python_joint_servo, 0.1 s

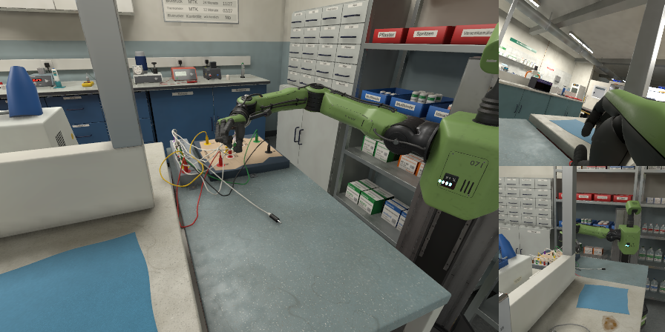R joints -6 102 82 43 114, 540 -430 132, 44 54 -72, 75 22 62, 6, tips 18 32 106, 18 62 108, 6 43 74, -10 40 66. Torso joints 459. Base. Camera 903 109 411, -55 -70 -45, -79 62 1
arm.servo_j([-0.103, 1.775, 1.431, 0.748, 1.996])
arm.gripper.move(0.006)
arm.move_thumb(0.018, 0.032, 0.106)
arm.move_index(0.018, 0.062, 0.108)
arm.move_middle(0.006, 0.043, 0.074)
arm.move_ring(-0.010, 0.040, 0.066)
torso.move(0.459)
base.move(0.000, 0.000, 0.000)

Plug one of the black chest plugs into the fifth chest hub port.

arm.servo_j([-0.104, 1.779, 1.416, 0.733, 1.979])
arm.move_middle(0.006, 0.044, 0.074)
